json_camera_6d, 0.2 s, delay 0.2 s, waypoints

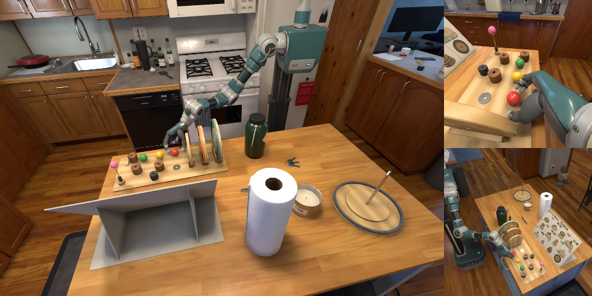R -227 7 988, 6 100 7, -100 6 -1, 53, tips 15 11 125, 24 79 125, 6 79 125, -10 40 66, -21 39 60. Base. Camera 667, -4 -77 -64
{"arm": {"position": [-0.227, 0.007, 0.988], "rotation": [0.012, 0.073, -0.997, -0.998, 0.058, -0.007], "gripper": 0.053, "thumb": [0.015, 0.011, 0.125], "index": [0.024, 0.079, 0.125], "middle": [0.006, 0.079, 0.125], "ring": [-0.010, 0.040, 0.066], "little": [-0.021, 0.039, 0.060]}, "base": [0.000, 0.000, 0.000]}

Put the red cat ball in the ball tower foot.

{"arm": {"position": [-0.227, 0.015, 0.988], "rotation": [0.011, 0.072, -0.997, -0.998, 0.058, -0.007], "gripper": 0.040, "thumb": [0.015, 0.018, 0.125], "index": [0.024, 0.071, 0.125], "middle": [0.006, 0.071, 0.125], "ring": [-0.010, 0.040, 0.066], "little": [-0.021, 0.039, 0.060]}, "base": [0.000, 0.000, 0.000]}
